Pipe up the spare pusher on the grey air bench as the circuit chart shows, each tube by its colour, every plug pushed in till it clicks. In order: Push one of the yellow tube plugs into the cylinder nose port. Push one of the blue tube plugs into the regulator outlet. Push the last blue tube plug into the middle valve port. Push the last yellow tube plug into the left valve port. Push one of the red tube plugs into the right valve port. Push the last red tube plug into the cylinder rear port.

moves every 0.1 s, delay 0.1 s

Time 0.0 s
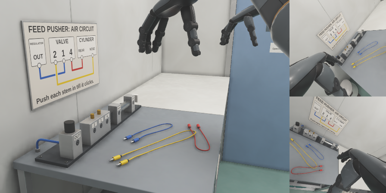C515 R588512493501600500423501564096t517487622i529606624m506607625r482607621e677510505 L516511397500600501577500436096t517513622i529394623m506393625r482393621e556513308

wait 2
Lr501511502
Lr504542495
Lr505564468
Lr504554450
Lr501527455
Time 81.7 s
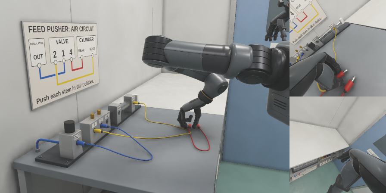C515 R658512565500600499487501599096t517487622i529606623m506607625r482607621e733509514 L550602512502600500597498474017t517471624i525437624m506437624r487460567e510518455

Lt500494500i500504500m500504500
Lt500494499i500504500m500504500
Lt501493499i500505500m500505500
Lt501494499i500505500m500505500
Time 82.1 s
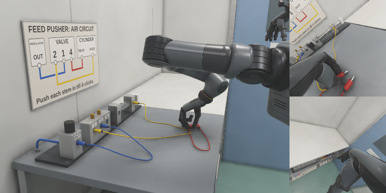C515 R658512565500600499487501599096t517487622i529606624m506607625r482607621e733509514 L550602512502600500596498474010t516468624i525441625m506442625r487460567e510518455

Lt501493498i500501499m500501499
Lt502484495i500505498m500504497r500500498
Lt503475491i499508496m500507495r500500497
Lt503474490i499510496m500509495
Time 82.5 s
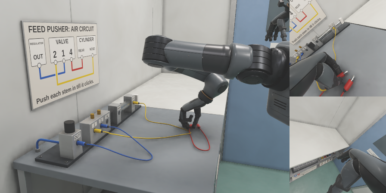C515 R658512565500600499487501599096t517487622i529606624m506607625r482607621e733509514 L550602512502600500596498474008t516467624i524442624m506443624r487460566e510518455

Lm500510496r500500497
Li499511496r500500497
hold
Lm500510495r500500497
hold
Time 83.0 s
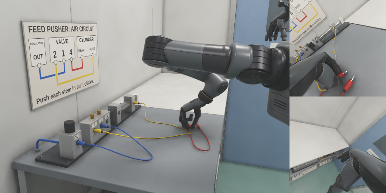C515 R658512565500600499487501599096t517487622i529606623m506607625r482607621e733509514 L550602512502600500597498474006t516466623i524443624m506443624r487460561e510518455

L498502499
L498495499r500499497
L498485499500498500500
L497471499500492499500
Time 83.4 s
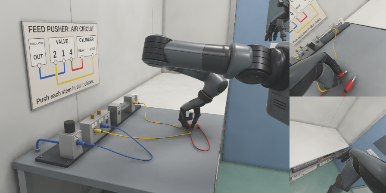C515 R658512565500600499487501599096t517487622i529606624m506607625r482607621e733509514 L550601512502600499597498474006t516466623i524442624m506443624r487459558e510517455

L492464495499486498500
L480468489499479497500r500499499
L467478482500474497500
L462489479500472497500
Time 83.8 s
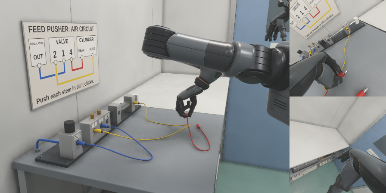C515 R658512565500600499487501599096t517487622i529606624m506607625r482607621e732509514 L543587508505600500600495500006t516466623i524442624m506443624r487458557e510510448

L461497479500471496500
L463500480501471496500
L465500481501471497500
L465501480501470497500
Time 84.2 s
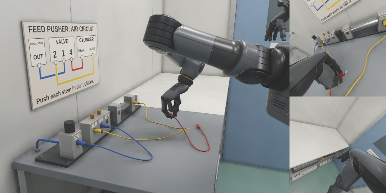C515 R658512565500600499487501599096t517487622i529606623m506607625r482607621e732509514 L527586500510599505590489543006t516466623i524442624m506443624r486458556e512503435

L465501480502471497500
L463501479502471498500
L462501478502472498500e506494484
L460500477502473498500
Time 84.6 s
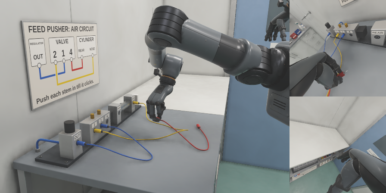C515 R658512565500600499487501599096t517487622i529606624m506607625r482607621e733509514 L511586491510599512562485577006t516466623i524442624m506443624r486458556e515498427

L460500477502475499500
L466501479502481499500
L474501485502488500500
L485500492501494501500
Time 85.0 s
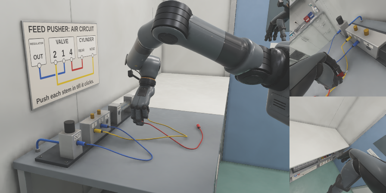C515 R658512565500600499487501599096t517487622i529606624m506607625r482607621e733509514 L495587482507598518533480592006t516466623i524442624m506443624r486458556e518496421

L495500497500498500500
L500499500
hold
hold
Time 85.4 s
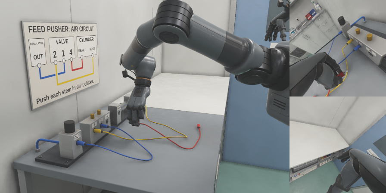C515 R658512565500600499487501599096t517487622i529606624m506607625r482607621e733509514 L493586481507598519529480594006t516466623i524442624m506443624r486458556e518495421

hold
L488502504500499500500
L476504508
L470505510500499500500
L469504510500498500500
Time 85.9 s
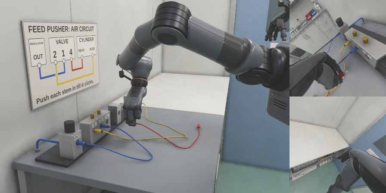C515 R658512565500600499487501599096t517487622i529606624m506607625r482607621e733509514 L487587483506598519528480594006t516465623i524442624m506443624r486458556e517497423

L471503509500498500500
L476501508
L482500506500499501500
L487500504
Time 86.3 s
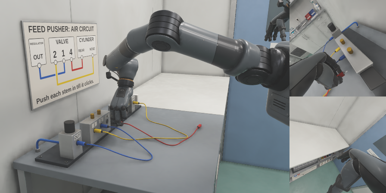C515 R658512565500600499487501599096t517487622i529606624m506607625r482607621e733509514 L475589487507598519526480594006t516465623i524442624m506443624r486458556e513502430

L490499503
L492499503
L492500502
L492500503t504477492i499512495r500499500
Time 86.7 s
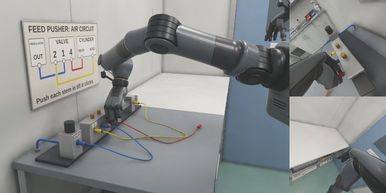C515 R658512565500600499487501599096t517487622i529606624m506607625r482607621e733509514 L470589489506598518526480595006t516465623i524442624m506443624r486458556e512504432

L490499505
L489499506
L489499506
L488499507
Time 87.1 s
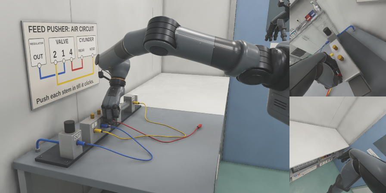C515 R658512565500600499487501599096t517487622i529606624m506607625r482607621e732509514 L468589490507598518525481595006t515465624i525442624m506443624r486457556e512505434

L491499508501500502500
L492499507502500503500t504477491i499511496
L492499506503500506500
L493499504503499508500
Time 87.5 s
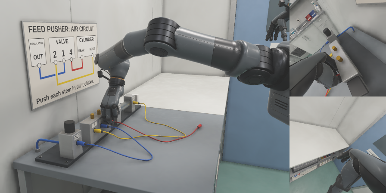C515 R659512564500600500487500599096t517487622i529606624m506607625r482607621e732509514 L467588490505598518525481595006t515464623i525441625m506441625r486457556e511506435

R498501502 L496499503
L499500501
R497501502 L501501500501501500500
R498500501 L503501499500501498500
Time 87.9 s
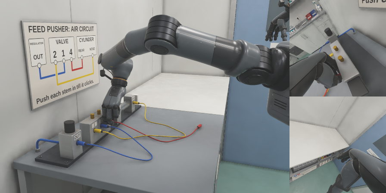C515 R659512564500600499487501599096t517487622i529606624m506607625r482607621e733509514 L467588490499598520525481595005t515463623i525441625m506441625r486457556e512504433

L503500499
hold
L503500500500500499500
hold
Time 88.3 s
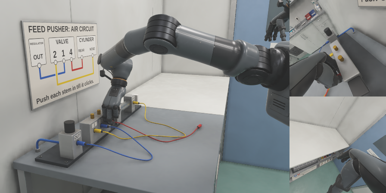C515 R658512565500600499487501599096t517487622i529606624m506607625r482607621e733509514 L467588490500598520526480595005t516463623i525441625m506442625r486457556e512504433

Lt502484494i499509497m500508496
Lt500494498i500503499m500503499
Lt500501500i500499500m500499500
Lt500501500i500498500m500499500
Lt500501500i500498500m500498500
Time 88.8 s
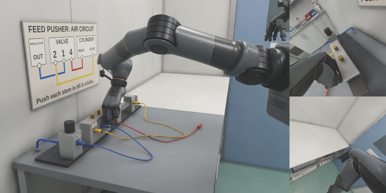C515 R658512565500600499487501599096t517487622i529606624m506607625r482607621e733509514 L467588490501598520526480595007t516465624i525440625m506441625r486457556e512504433

Lt500502500i500498500m500498500
Lt500506500i501495500m500494500r500501502
Lt500507500r500501505
Lt500505500i500497500m500497500r500501505
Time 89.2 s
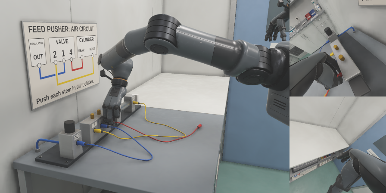C515 R658512565500600499487501599096t517487622i529606624m506607625r482607621e733509514 L468589490501598520525480595013t516467624i525437625m506438625r486457557e512504433

Lr500501505
L501498499t501500500i500501500r500501505
L506488497r500501504
L513478496500502500500r500501503
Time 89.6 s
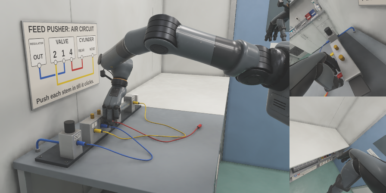C515 R658512565500600499487501599096t517487622i529606624m506607625r482607621e733509514 L468588490501598520525480595021t516472624i525434625m506435625r487459563e512504432

L528475500499509500500r500501502
L541477505498517500500
L547483509497523500500e507492485
L546489512497527500500e505496489
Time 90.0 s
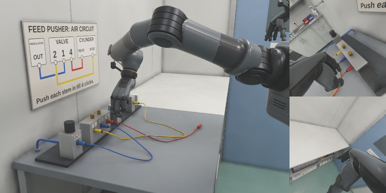C515 R658512565500600499487501599096t517487622i529606624m506607625r482607621e733509514 L479579490503598519538481591020t517472624i525435625m506435625r487460566e516498426

L544494512497529500500
L541497511497529501500
L539499511497529501500
L537501511497529501500
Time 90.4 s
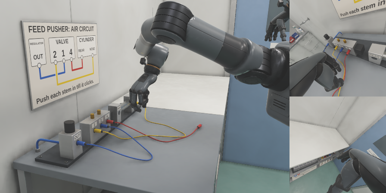C515 R658512565500600499487501599096t517487622i529606624m506607625r482607621e732509514 L499575494509599512573486567020t517472624i525435625m506435625r487460567e518496422

L536503511498529502500
L536504511499529502500
L536504510499529502500
L537503510499529502500
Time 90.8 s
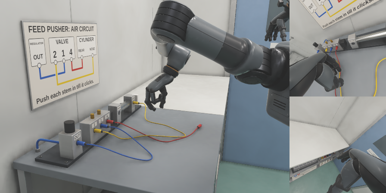C515 R658512565500600499487501599096t517487622i529606623m506607625r482607621e732509514 L515576498509599504595490529020t517472624i525435625m506435625r487460567e518496422

L538504510499528502500
L540506511499528502500
L542509512499529503500
L542512511500528503500
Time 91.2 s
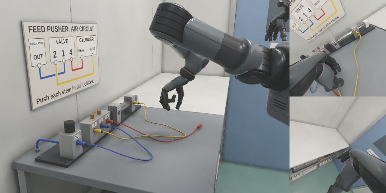C515 R658512565500600499487501599096t517487622i529606624m506607625r482607621e732509514 L532578503506600499599494485020t517472624i525435625m506435625r487460567e516497425

L533511509501520501500
L523509506501512500500
L517508504500509501500
L516509504500508501500
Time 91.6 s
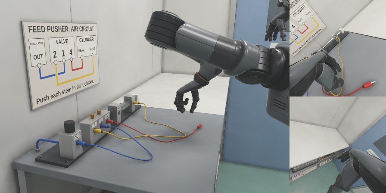C515 R658512565500600499487501599096t517487622i529606624m506607625r482607621e732509514 L546583506503600498589496455020t517472624i525435625m506435625r487460567e513501433

L517509505500508501500e494518516
L520511505500506500500e492530518
L524515505e491542525
L519512505e495533524
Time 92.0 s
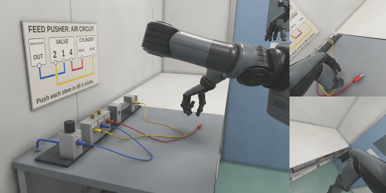C515 R658512565500600499487501599096t517487622i529606624m506607625r482607621e733509514 L554587508501600497584497445020t517472624i525435625m506435625r487460567e510510441

L509506503e499514513
Le500504503
hold
hold
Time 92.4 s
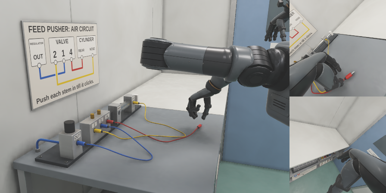C515 R658512565500600499487501599096t517487622i529606624m506607625r482607621e732510514 L559591510502600497583497445020t517472624i525435625m506435625r487460567e509519447

L501506502
L503517507
L503523508501500500500
L502523506
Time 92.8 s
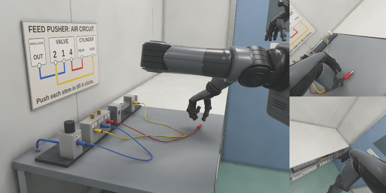C515 R658512565500600499487501599096t517487622i529606624m506607625r482607621e732510514 L560594511502600497583497445020t517472624i525435625m506435625r487460567e509522449

L501519502
L500515500
L500509500
L501504500500500499500i500501500m500501500
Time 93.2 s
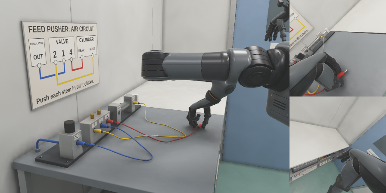C515 R658512565500600499487501599096t517487622i529606623m506607625r482607621e732510514 L560602513501600498584498445020t517472624i525435625m506435625r487460567e509529452

Lt500495500i500504500m500505500
hold
Lt500495500i500505500m500505500
Lt500495500i500505500m500505500
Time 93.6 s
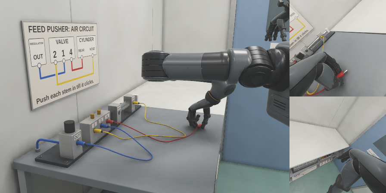C515 R658512565500600499487501599096t517487622i529606624m506607625r482607621e732510514 L560602513502600499584498445014t517469624i525437625m506439625r487460567e509529452

Lt500495500i499505500m500505500
Lt500499500i499506500m500501500
L501505498
Lt501489497i500506498m500505498r500500499
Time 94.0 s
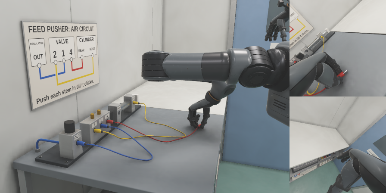C515 R658512565500600499487501599096t517487622i529606624m506607625r482607621e732510514 L560602513502600500584498445009t517467624i525440625m506442625r487460567e509529452

L502505498t502479493i499509496m500510496r500500497
Lt503474490i499512495m500512494
Li499512495r500500497
Li499513495m500512494r500500497
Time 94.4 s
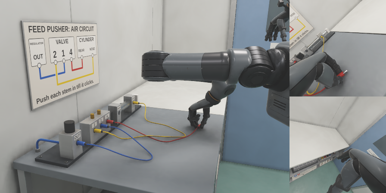C515 R658512565500600499487501599096t517487622i529606623m506607625r482607621e732510514 L560602513502600500584498445006t516465624i525441625m506443625r487460564e509529452

Lr500500497
Lr500500497
hold
L501499499r500499497
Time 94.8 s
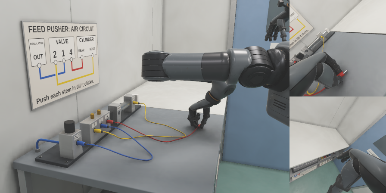C515 R658512565500600499487501599096t517487622i529606623m506607625r482607621e732510514 L560602513502600499584498445006t516465624i525441625m506443625r487460561e509529452

L501490499
L498476500499494499500
L494466499498484497500r500499498
L486467498498477495500
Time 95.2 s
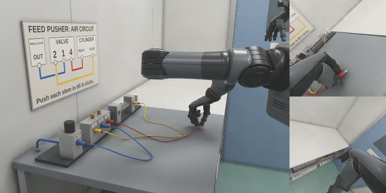C515 R658512565500600499487501599096t517487622i529606623m506607625r482607621e732510514 L560597513503600498586497448006t516465624i525441625m506443625r487459558e509526451

L475474498498473495500
L468484498498471494500
L467494497498471493500
L467499496499471494500
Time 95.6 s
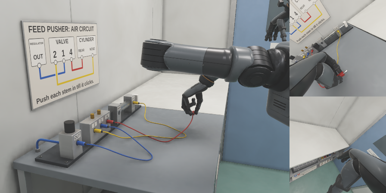C515 R658512565500600499487501599096t517487622i529606624m506607625r482607621e732510514 L551586512511599498598489485006t516465624i525441625m506443625r487458557e509518447

L468500496500472494500
L470500497501472494500
L470500496502471495500
L470501496502471495500
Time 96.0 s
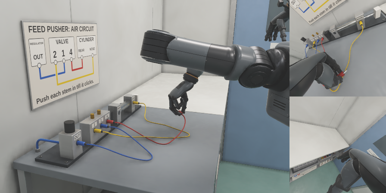C515 R658512565500600499487501599096t517487622i529606624m506607625r482607621e732510514 L537586511520598505594479528006t516465624i525441625m506443625r487458557e510512441

L469501496503471495500
L468501496504471495500
L468501495504472495500
L466501495504472496500
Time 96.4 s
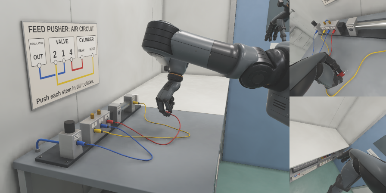C515 R658512565500600499487501599096t517487622i529606624m506607625r482607621e732510514 L524586510522596519570471565006t516465624i525441625m506443625r487458557e511506436

L463500495505472497500
L464500495505475498500
L467501496504481498500
L478501497503489499500
